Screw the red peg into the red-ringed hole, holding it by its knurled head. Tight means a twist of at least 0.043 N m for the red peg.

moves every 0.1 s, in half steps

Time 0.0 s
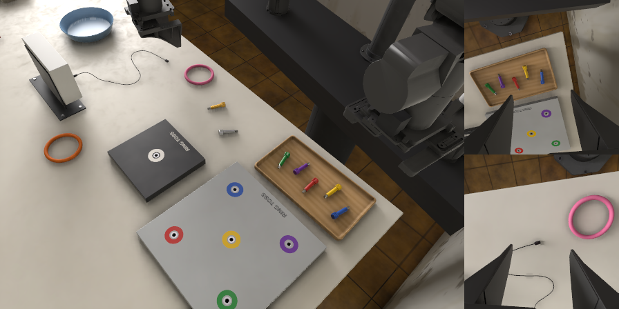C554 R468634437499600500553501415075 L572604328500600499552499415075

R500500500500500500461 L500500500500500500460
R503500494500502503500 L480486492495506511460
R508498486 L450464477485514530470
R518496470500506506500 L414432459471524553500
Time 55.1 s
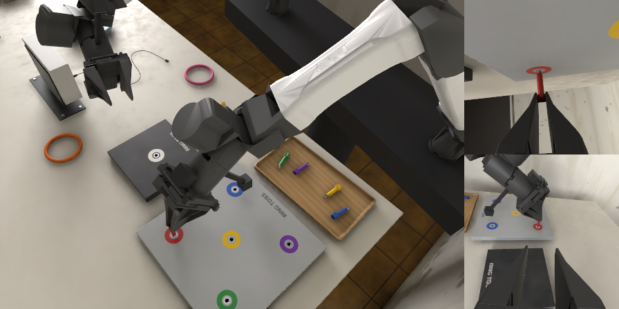C554 R458610354541536417416481450036 L479639308433558454556499417010

L481490546494618509500
L494498552497622506500
L514512558504638501500
L534522563511652497500
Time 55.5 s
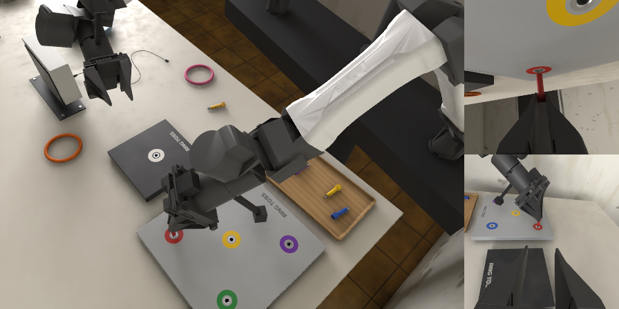C554 R458610354541536417416481450036 L479639308419557488513498401010

L543522559517652494500
L546518553518638493500
L532510533513600493500
L513502510506556494525
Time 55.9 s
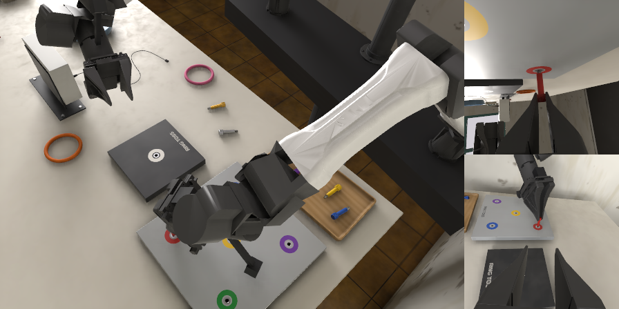C554 R458610354541536417416481450036 L479639309427557537454499411010

L491490483501490499500
L477478461500432506500
L475476454502400510500
L467464445499384516500
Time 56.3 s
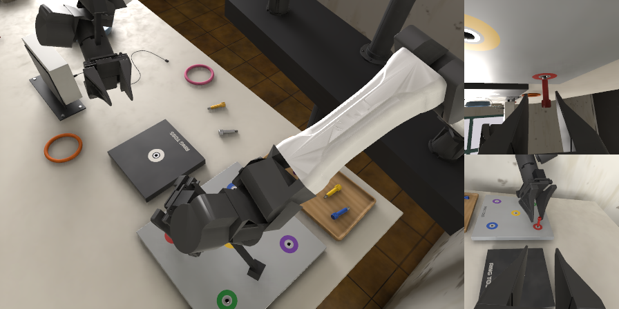C554 R458610354541536417416481450036 L481641309429560537456503410035

L465456441499382521500
L475458442500384523500
L491468449500386517500
L505480455502388513500
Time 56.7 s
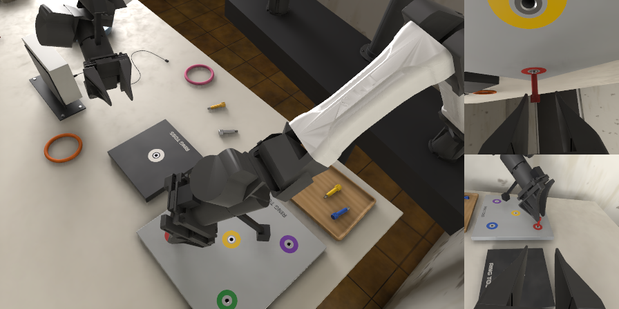C554 R458610354541536417416481450036 L480639306418557494509502400035

L518490462500388508500
L531500468500386503500
L549514475496372496500
L565522485494360489500
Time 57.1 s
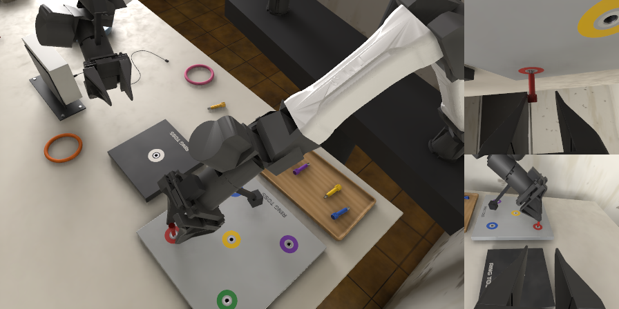C554 R458610354541536417416481450036 L481639305429557458553503415036

L568524490493358485500
L569524495493368482500
L557518499494396483500
L542514502498426484464
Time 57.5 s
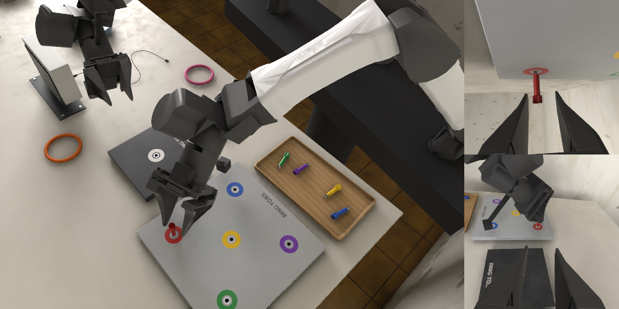C554 R458610354541536417416481450036 L482640306464558427590502457035

L530512504500458489500
L513510507503482491500
L520510503500494489500
hold
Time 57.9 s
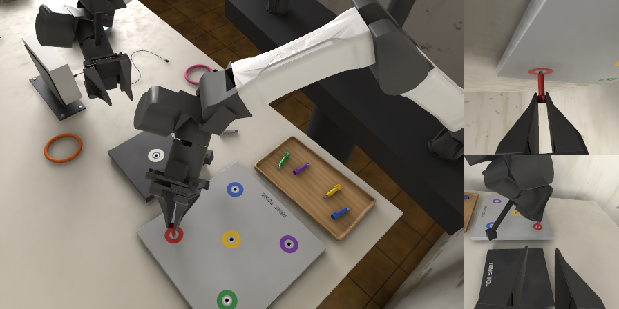C554 R458610354541536417416481450036 L481640307475559423596504471011

hold
L521510498
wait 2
L484494502497542494500
L452478506494584500500
L445474514490612502500
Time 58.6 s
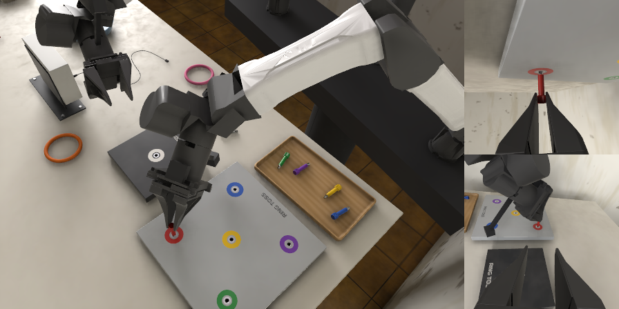C554 R458610354541536417416481450036 L481640306465559427591503459011

L444472521486624503500
L444470526483622509500
L447468532485620513500
L457472536489618514500
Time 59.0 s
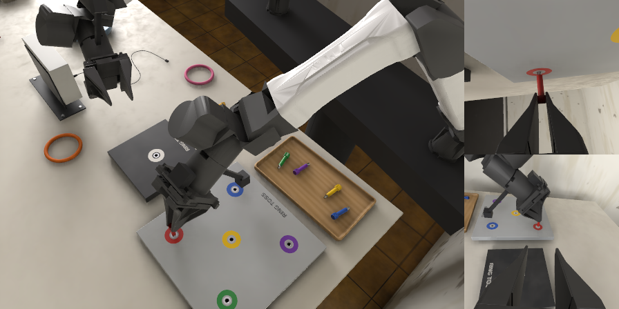C554 R458610354541536417416481450036 L480640308437559450561498421011

L468478542492618514500
L478484546495620511500
L490492551497622509500
L509506559504636504500
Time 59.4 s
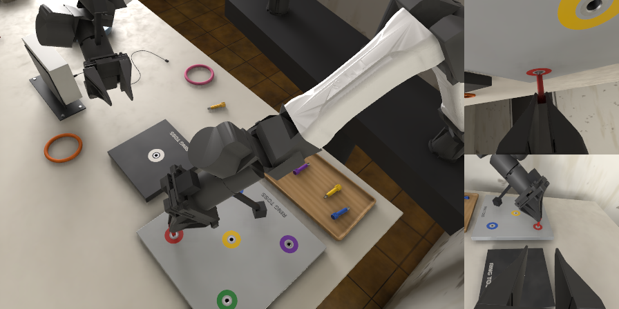C554 R458610354541536417416481450036 L479640308422558479525498403011

L529518562513650498500
L538520559518650495500
L542516552520638494500
L530508532513602496500
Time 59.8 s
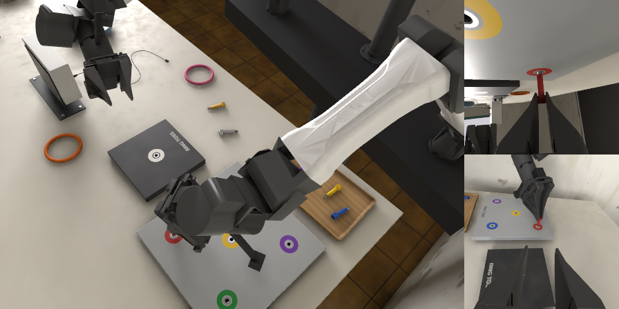C554 R458610354541536417416481450036 L480640309426558533460500408011

L513502510506558497525
L491488483500492503500
L474476464499434507500
L471472455502400510500
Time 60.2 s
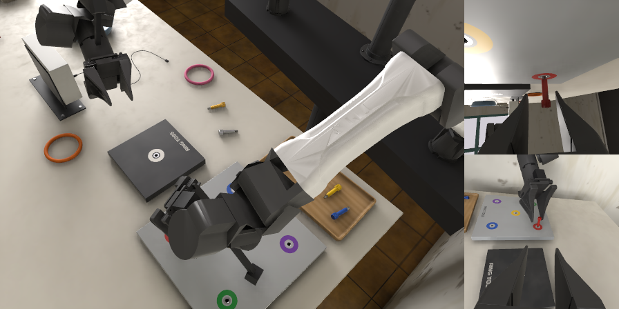C554 R458610354541536417416481450036 L482641309429560537456503410036

L462460444499386516500
L464456440499384521500
L476460444500386523500
L492470451500386517500
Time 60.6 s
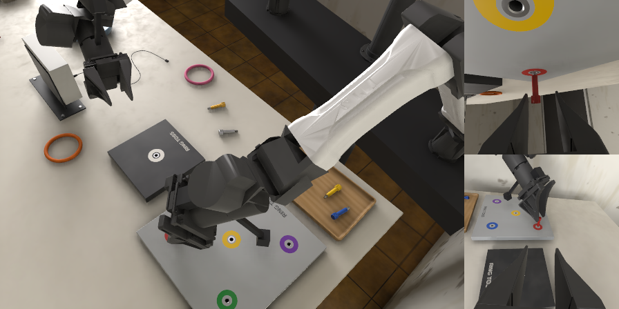C554 R458610354541536417416481450036 L480639306419558504497502400036

L506480456500388514500
L518488462500388508500
L531496466500386503500
L548508474499372496500
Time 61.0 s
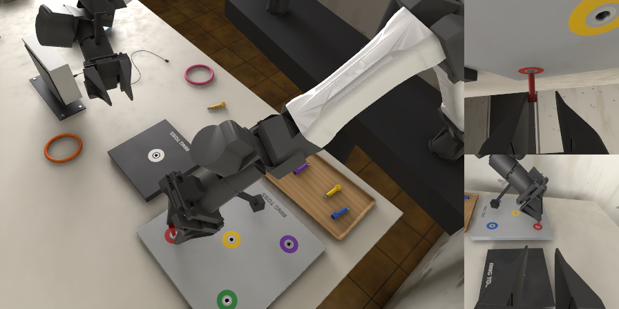C554 R458610354541536417416481450036 L481639304426557463547503412036

L565518485496358487500
L569522492493358485500
L571524496493368482500
L558518500495396482500
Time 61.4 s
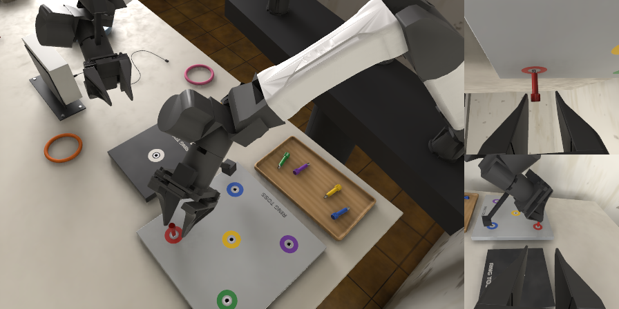C554 R458610354541536417416481450036 L482639306459558430587502452036

L541512504497426486464
L528510502500458489500
L516512504503482491500
L521514498498494487500
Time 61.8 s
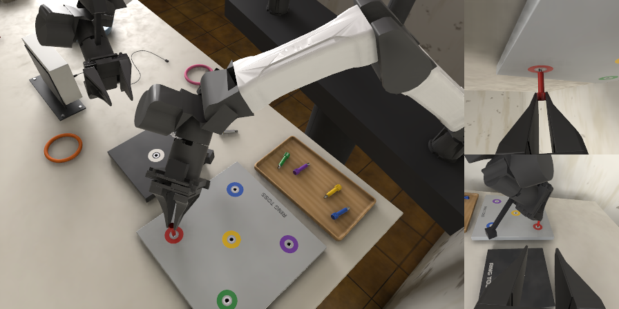C554 R458610354541536417416481450036 L481639307474559423596504471010

L520514500498498487500
hold
hold
L521512498
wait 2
L483498500497542494500
L452484504494582500500
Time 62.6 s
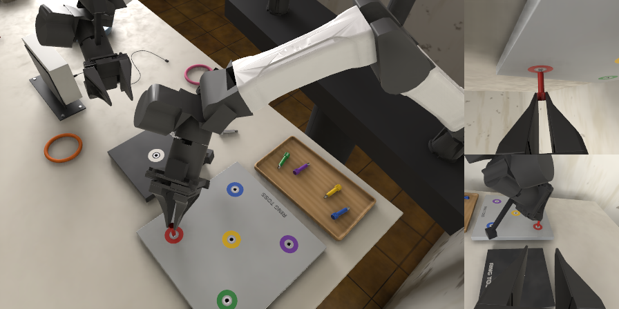C554 R458610354541536417416481450036 L481639307474559423596504471010

L444478512490610502500
L442476519486622503500
L444474526483622509500
L447474532485620513500
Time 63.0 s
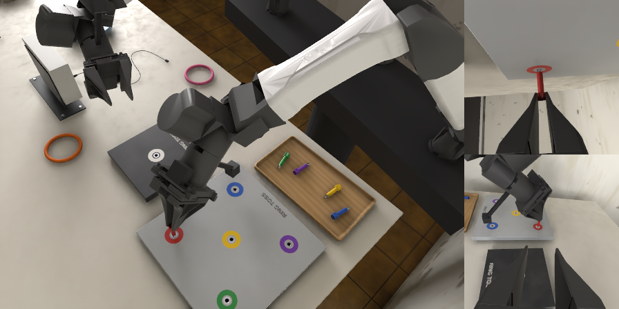C554 R458610354541536417416481450036 L480639307446559440574499433010

L455480538489620514500
L467486543493620513500
L478492548496620510500
L491498552497624509500
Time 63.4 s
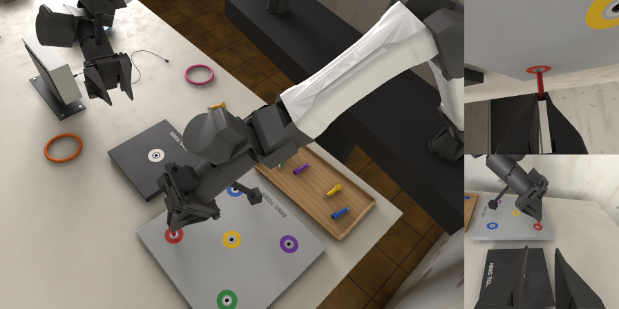C554 R458610354541536417416481450036 L479639308426558465541498409010

L511512558506636503500
L532524562513650498500
L541524559517650494500
L545520552518638493500
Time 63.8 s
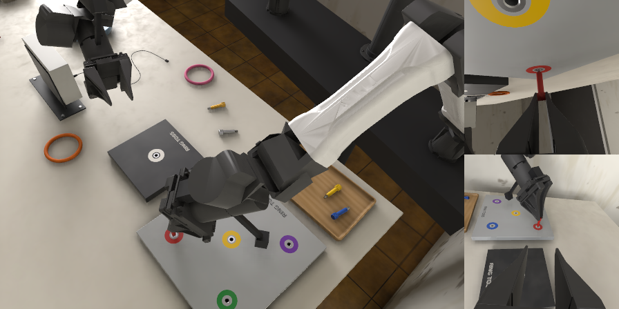C554 R458610354541536417416481450036 L479639309420558515481498402010

L529512533513602493500
L510504510506556494526
L488494486500490500500
L473482462499432507500
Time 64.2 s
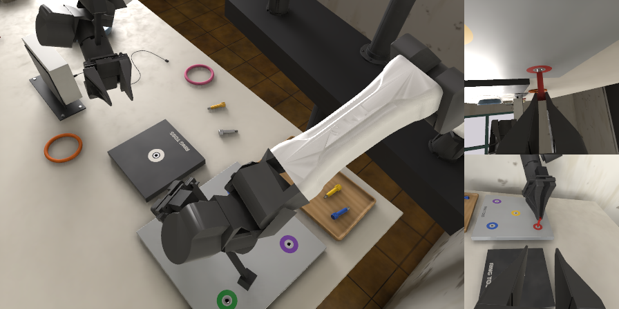C554 R458610354541536417416481450036 L480639309431558544446500416010

L470478454502398510500
L474476447503384511500
L479474444504382513500
L485468444503384517500
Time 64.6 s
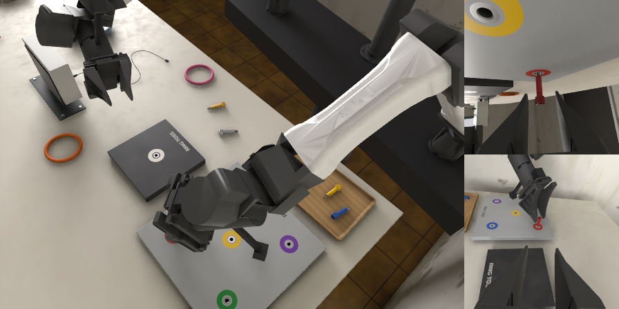C554 R458610354541536417416481450036 L480640308421559518478501402036

L494470449502386516500
L506480456502388513500
L521490461500388508500
L533498466501386504500
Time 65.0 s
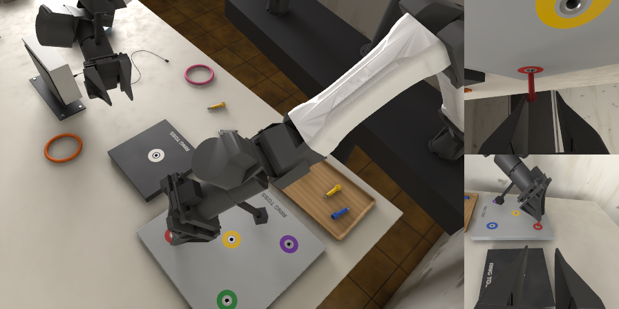C554 R458610354541536417416481450036 L480639305421557476531502405036

L550508474497372497500
L566518483494358489500
L571520490493358485500
L569524495493368482500
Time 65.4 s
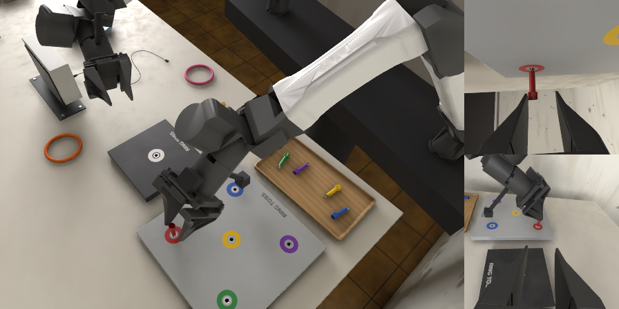C554 R458610354541536417416481450036 L481639305445557439576503435036

L559522499495396482500
L542518502498426484464
L527514504500458489500
L511512505501482493500
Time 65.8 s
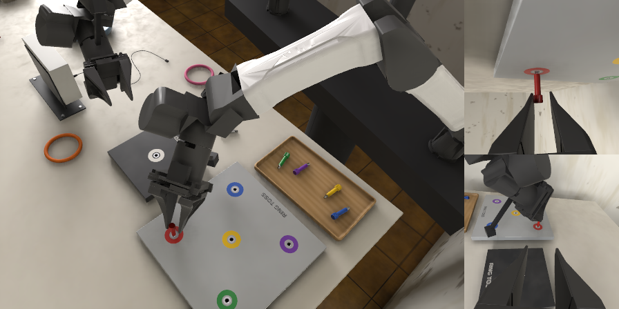C554 R458610354541536417416481450036 L481640306472559424595505469012

L521512501498494487500
hold
L521512498
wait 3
L484494502496542493500
L452478506493584499500
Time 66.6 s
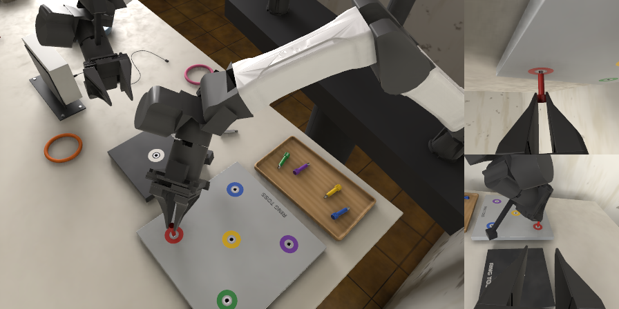C554 R458610354541536417416481450036 L481640306473558423595505470011

L445472514489612500500
L444472521486622503500
L447470526483622509500
L450470532485618513500
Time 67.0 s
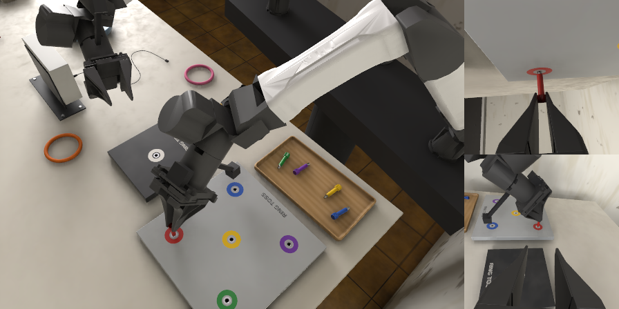C554 R458610354541536417416481450036 L480640307445559441573499432011

L458474537487618513500
L471480541492618511500
L481488546493618510500
L494496552497622509500
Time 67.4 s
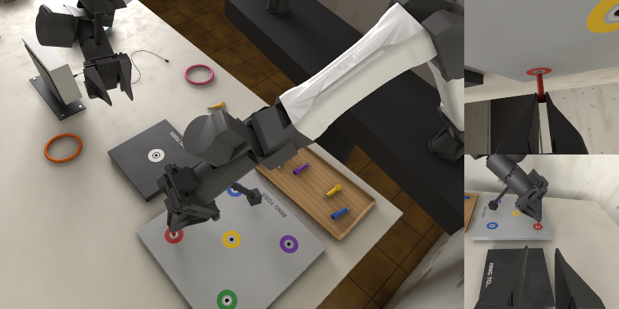C554 R458610354541536417416481450036 L479639308424558470536498407011

L514508558506636503500
L534520563513650496500
L543520559517652494500
L545518552518638493500
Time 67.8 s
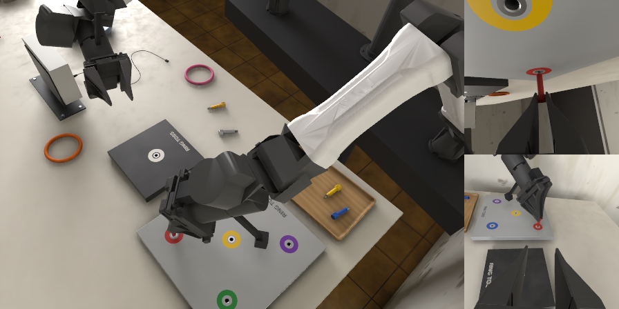C554 R458610354541536417416481450036 L479640308419558507489498401011

L532510533513602493500
L511502511506556494525
L490490485500492500500
L474478464500432506500
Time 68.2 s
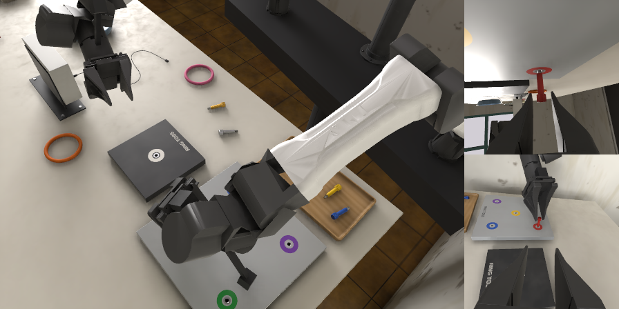C554 R458610354541536417416481450036 L480639309431558543447499415035

L472476454502400510500
L465464444500384517500
L465456438499382521500
L475458442500384523500
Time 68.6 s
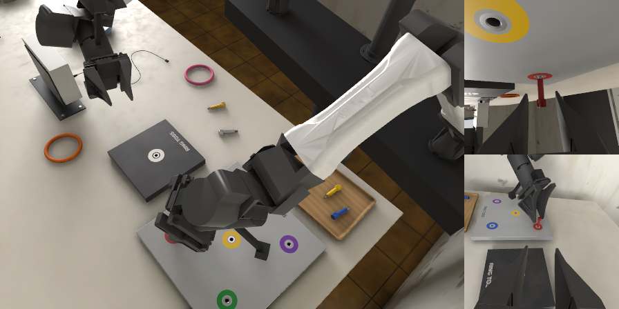C554 R458610354541536417416481450036 L481641308422560518479502402036

L491466449500386517500
L506478456500388514500
L521490461500390508500
L533500466500386503500
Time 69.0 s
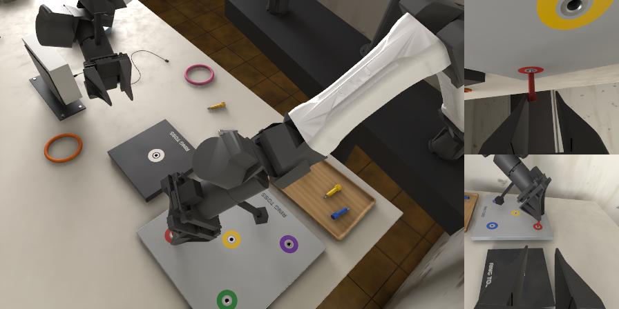C554 R458610354541536417416481450036 L480639305420557480526502403036

L548512474499372496500
L563520483496360487500
L568524490494358483500
L569526497494368480500
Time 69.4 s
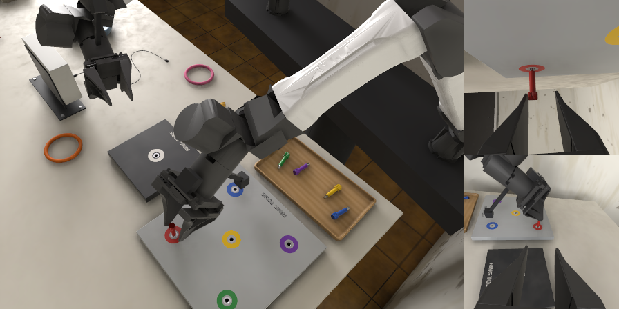C554 R458610354541536417416481450036 L481639305440557444570503429036

L559520502495396482500
L544514504497426486464
L530512504500458489500
L514510505501482493500
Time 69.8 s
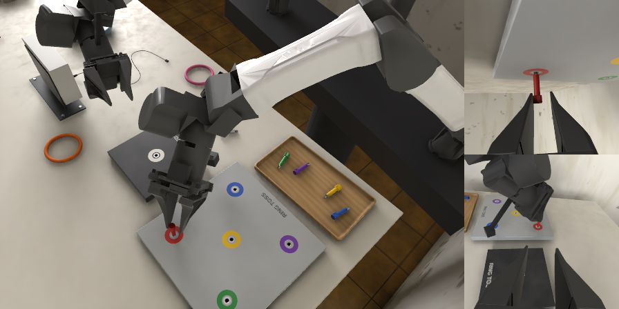C554 R458610354541536417416481450036 L481640307473559424595505469012

L521512498498494487500
hold
hold
L521510498
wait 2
L483494500496542493500
L453480505492584500500
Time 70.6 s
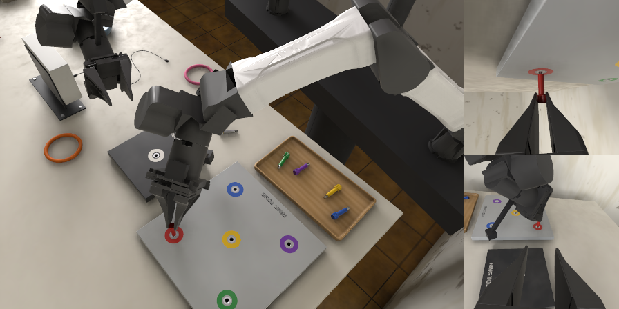C554 R458610354541536417416481450036 L481640307474559423595504470011

L444474512490612502500
L442474519486622503500
L444472526483622509500
L450472532485620513500
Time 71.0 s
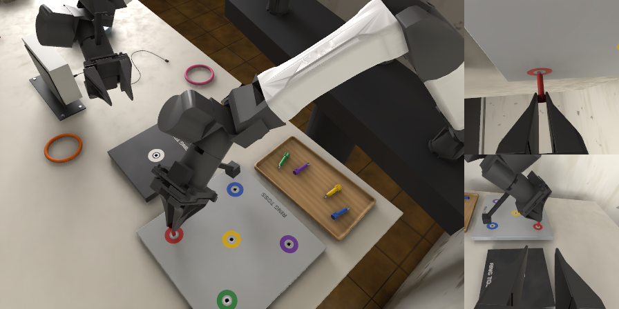C554 R458610354541536417416481450036 L480640307446559440574499433011

L458476537487620513500
L468482542492620514500
L478488546495620511500
L490496551497622509500
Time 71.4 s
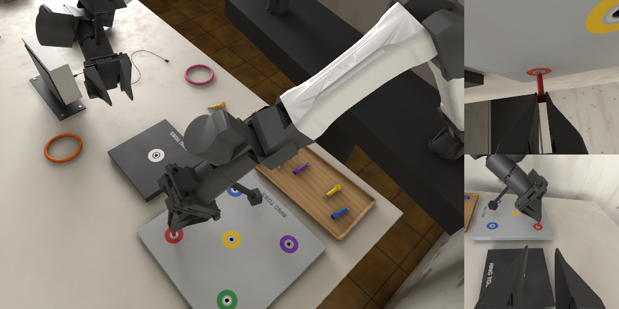C554 R458610354541536417416481450036 L479640308426558466541498409011

L511508558506636503500
L531518563514650497500
L539520560517652494500
L542516552518638493500
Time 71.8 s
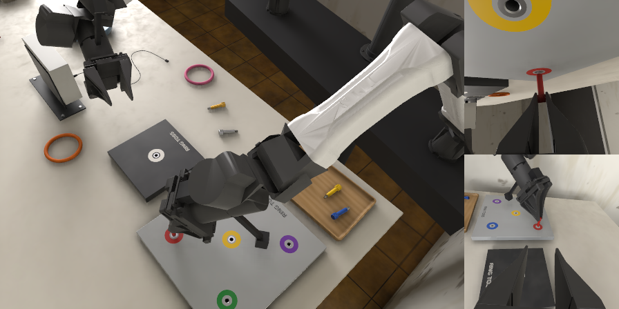C554 R458610354541536417416481450036 L480640309420558515481498402011

L527508532513602496500
L509500508506556497525
L487490482501490501500
L473478462499432507500
